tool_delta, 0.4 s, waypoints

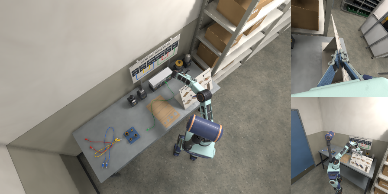R 405 1599 837, 76 64 12, 53 -50 -69, 3. Base. Camera 2737, -5 92 38, 100 6 0

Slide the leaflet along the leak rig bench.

R518530539499498500497
